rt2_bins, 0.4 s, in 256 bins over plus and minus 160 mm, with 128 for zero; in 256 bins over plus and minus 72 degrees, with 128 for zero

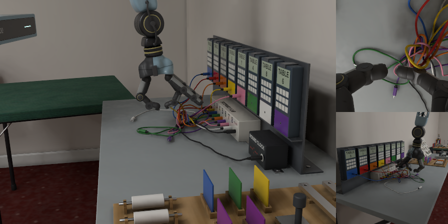R 628 71 73, 13 0 -99, 99 1 13, 13, tips 0 -19 158, 30 123 158, 0 17 160, -30 123 159. Base. Camera 704 -1193 411, -5 96 -27, 100 4 -3

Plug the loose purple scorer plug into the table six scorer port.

0 168 101 126 128 128 97 228 128 128 128 128 127 128 128 128 128 128 128 128 128 128 128
